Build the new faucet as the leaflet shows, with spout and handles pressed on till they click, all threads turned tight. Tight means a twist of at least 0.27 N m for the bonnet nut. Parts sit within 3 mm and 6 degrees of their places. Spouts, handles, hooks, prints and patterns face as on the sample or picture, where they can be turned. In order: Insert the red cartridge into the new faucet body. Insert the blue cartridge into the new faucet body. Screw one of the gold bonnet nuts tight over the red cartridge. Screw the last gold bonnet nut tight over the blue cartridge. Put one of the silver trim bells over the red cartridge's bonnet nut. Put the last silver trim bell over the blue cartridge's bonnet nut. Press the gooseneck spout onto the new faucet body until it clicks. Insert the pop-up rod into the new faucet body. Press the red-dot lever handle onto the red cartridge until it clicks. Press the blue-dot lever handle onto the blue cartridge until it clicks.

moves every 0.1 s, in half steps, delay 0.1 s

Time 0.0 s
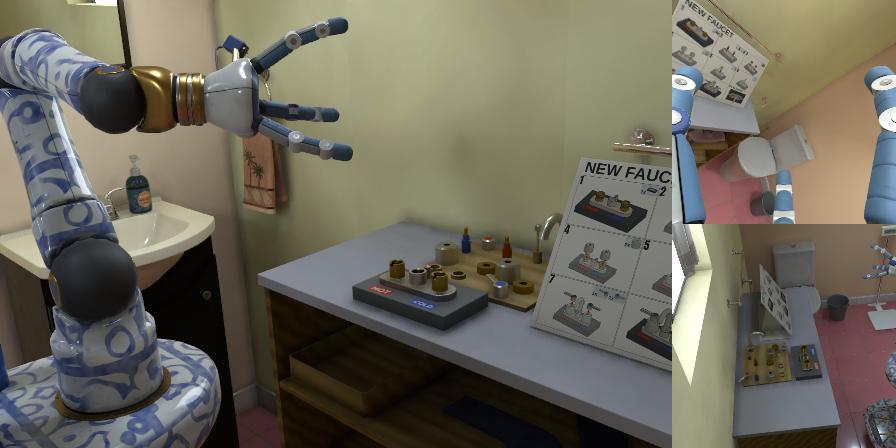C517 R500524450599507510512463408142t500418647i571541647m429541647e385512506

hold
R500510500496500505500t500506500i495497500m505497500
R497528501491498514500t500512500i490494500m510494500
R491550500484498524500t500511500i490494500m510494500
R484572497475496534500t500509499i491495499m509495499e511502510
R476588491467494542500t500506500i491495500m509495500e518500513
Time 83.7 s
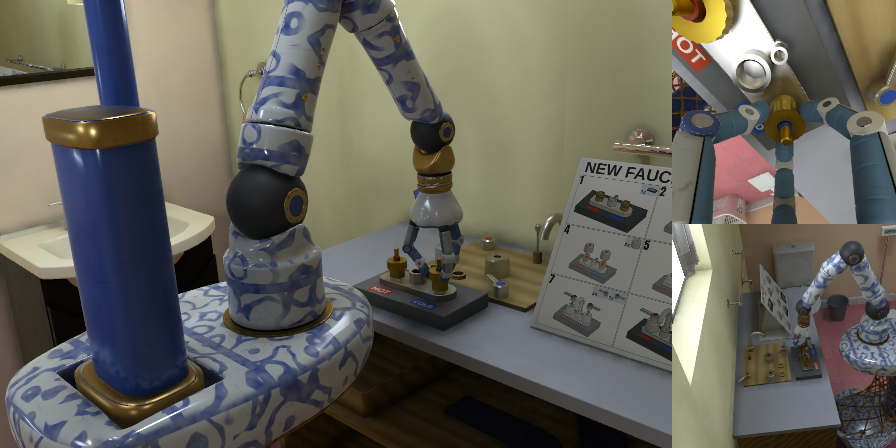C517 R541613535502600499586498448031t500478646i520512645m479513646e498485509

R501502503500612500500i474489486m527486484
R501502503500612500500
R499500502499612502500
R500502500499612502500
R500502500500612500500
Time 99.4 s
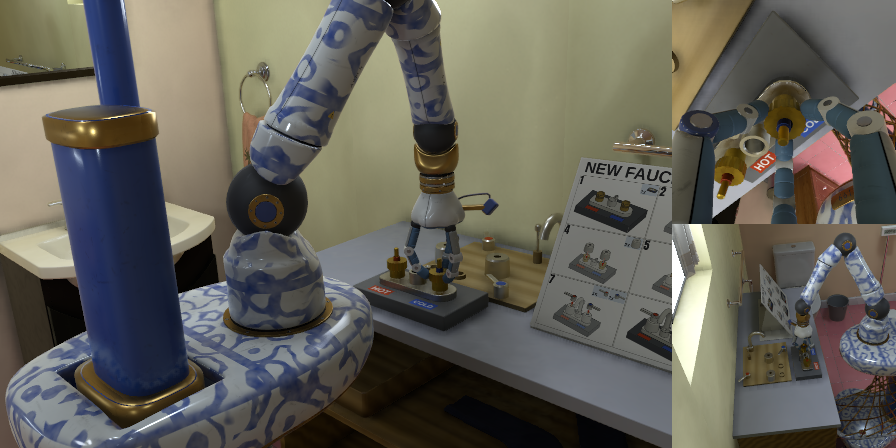C517 R541613535500600500442500419032t500477646i521513646m479512646e517488488

R500498500500524500500
R500498500500550500500
R500498500500580500500
R500500500500600500500
R500500500500608500500
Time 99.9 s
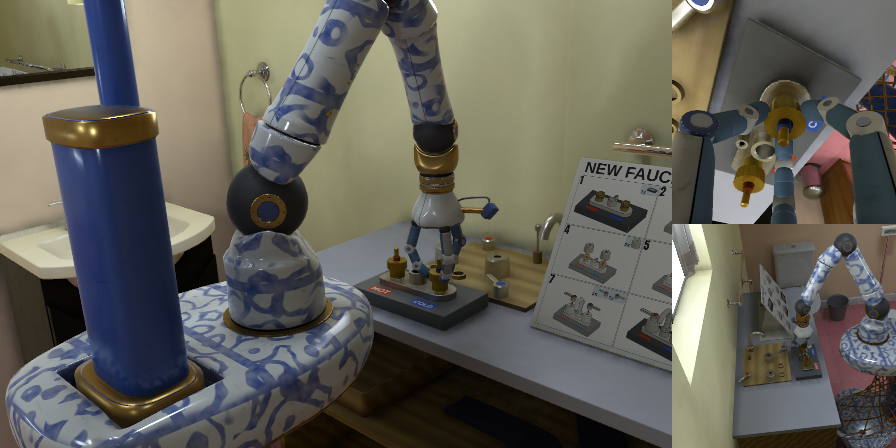C517 R541614535500600500412500453031t500477646i521513646m480512646e514487491

R498500499500610500500
R498500499501610498500
R497500501501610498500
R499500502502608501500
R499500502502610501500
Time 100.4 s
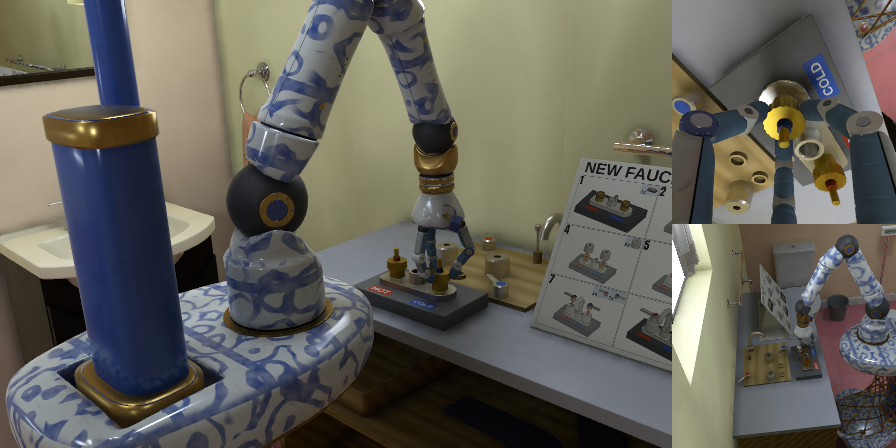C517 R541614535501600499414501552031t500477646i521512646m480511646e509486497

R499500502500610500500
R499500502500610500500m526487485
R498500504501608498500
R496500503501610498500
R496500503500610500500
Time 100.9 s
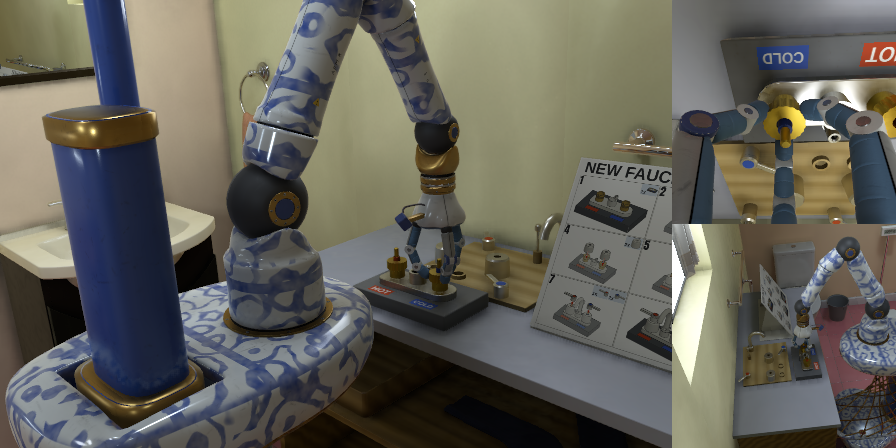C517 R541614535500600499501501600031t500476646i521512646m480512646e505485502

R498500504500608500500
R498500504501610498500
R498500504501610498500
R498500504500610500500
R498500504500610500500
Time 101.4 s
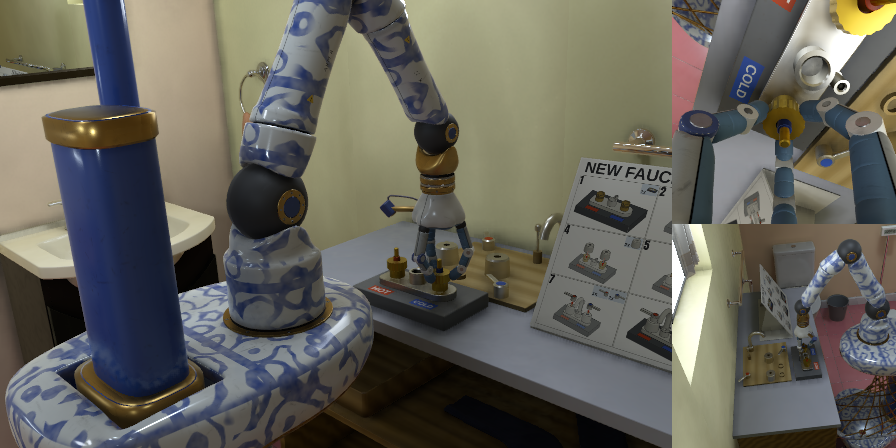C517 R541614535499600499591501542031t500477646i520512646m480512646e501486507

R498500504501610498500
R498500504501608498500
R498500504500610500500
R498500504500610500500
R498502504500610500500
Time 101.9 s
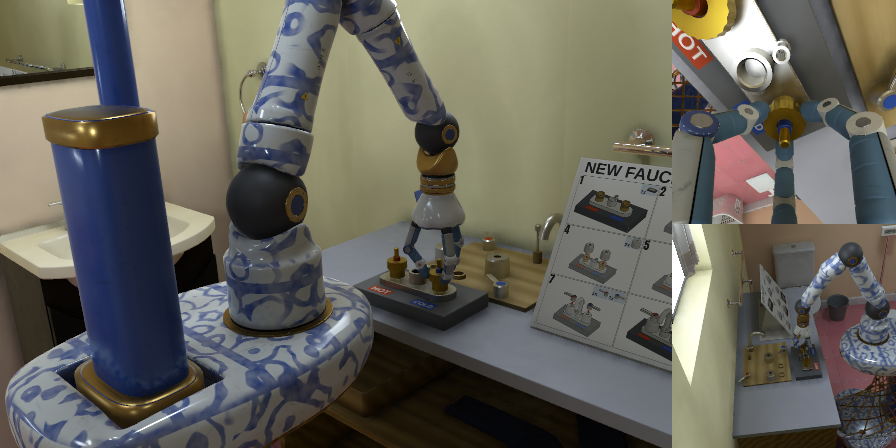C517 R541614535499600500587500452031t500477646i520513646m480513646e497486511

R498502504500606500500m526484484
R498500504499592502500
R499500502499574502500
R499502502500556500500
R499502502498538499500
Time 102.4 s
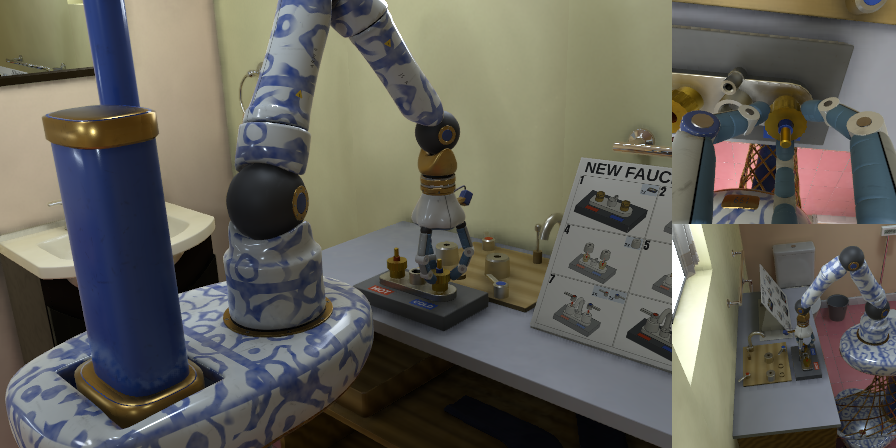C517 R541614535500600500517500402031t500478646i521513646m480513646e494487516

R499500502499520502500
R499502502499506502500
hold
hold
R500500500t500514494i479488490m519487489
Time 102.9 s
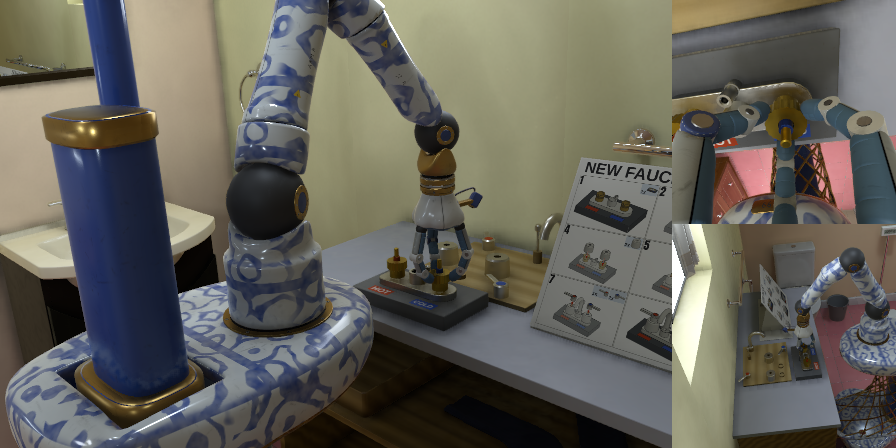C517 R541614535500600500508500400031t500478646i522512646m481513646e493487517

R500498500t500505498i492496497m507495497
R500496500t500499500i500501500m499500500
R502496501500498500500t500499500i501500500m499501500
R502500501500492500500t500499500i501501500m499501500
R499504502500484500500t500498500i501501500m499501500
R499506502500482500500t500495500i504502500m496502500
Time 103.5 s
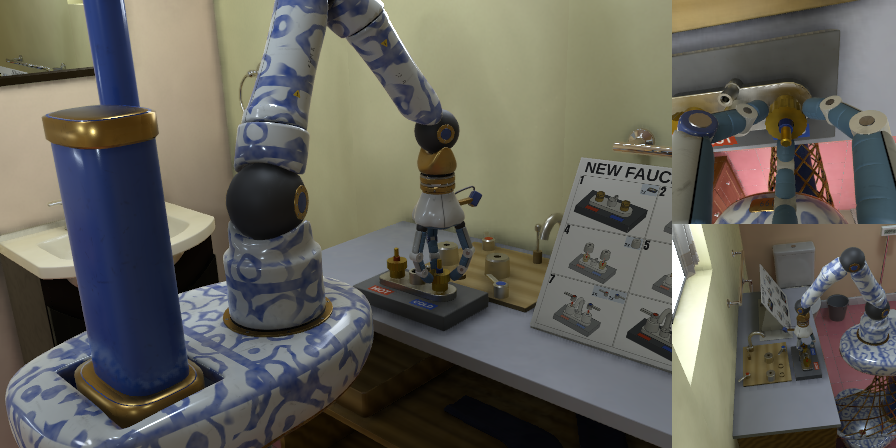C517 R541614535500600500514500401037t500475646i524514647m478515647e493487516

R500504500500484500500t500495500m495501499
R500502500500490500500t500496500
Ri500500499m498500500
hold
Rt500499500
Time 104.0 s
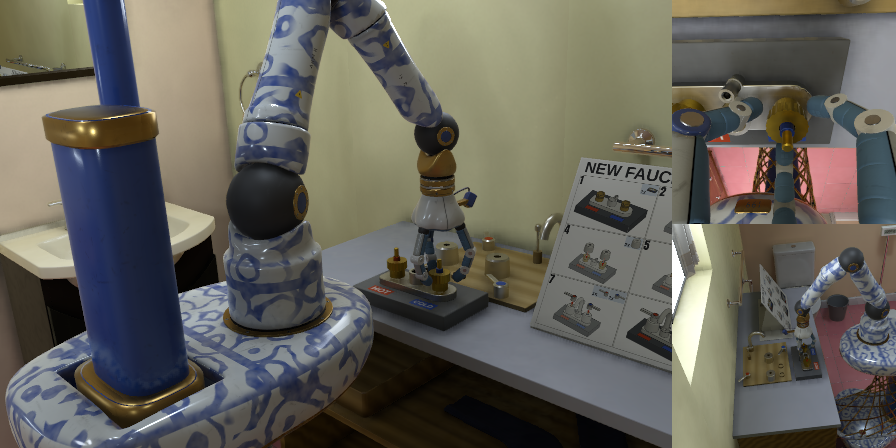C517 R541615535500600500522500402045t500469646i527515646m473516647e494487516

hold
R502500496i500500501
R503500495
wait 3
Rt500504501i495497500m504497500
hold
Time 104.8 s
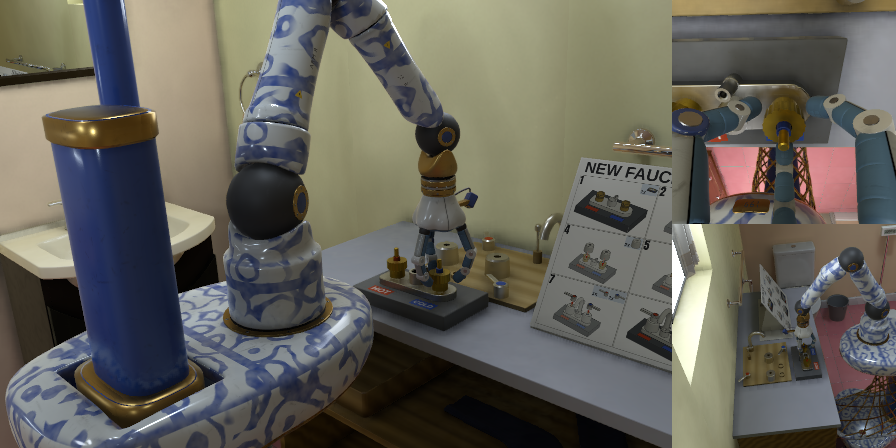C517 R541615535500600500522500402044t500470646i526515647m474516647e494487516

Rt500505500i495497500m504497500
Rt500506500i495497500m505497500
Rt500506500i499499500m505497500
Rt500501499i497499499m502499499
Rt500509496i487493494m511493495
Rt500516492i477487488m520488489
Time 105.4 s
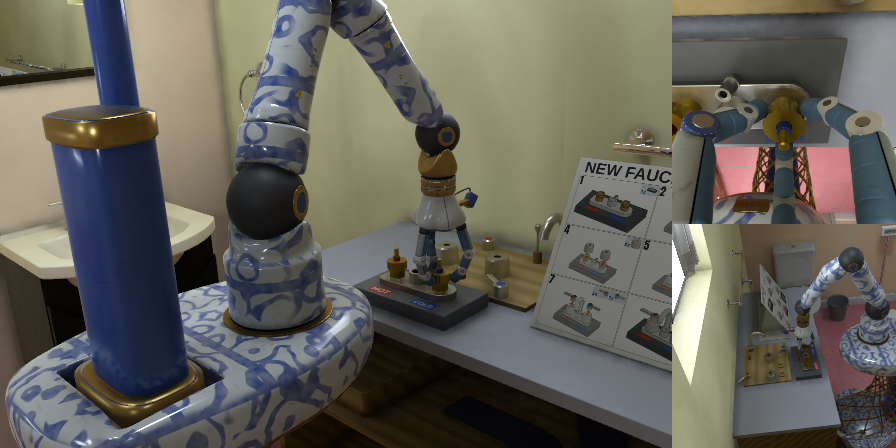C517 R541614535500600500522500402035t500475647i522513647m478513647e494487516

Ri479488489
hold
Rm520489490
R500502500i479488488m520489489
R500502500500508500500t500516493i478488488m521489489
R498502499500522500500
R498504499500532500500t500517492i476488487m522487488
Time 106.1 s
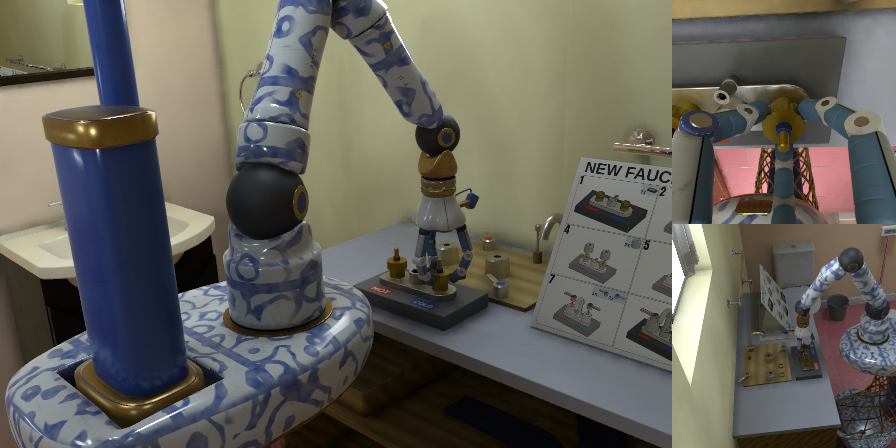C517 R541615535500600500514500401031t500476646i521510646m480513646e494488517

R500504500500534500500t500520491i473487485m524485486
R500502500500532500500t500520490i471487483m524484485
R500502500500530500500i471488483
R500502500500526500500i471489484
R501502498500518500500
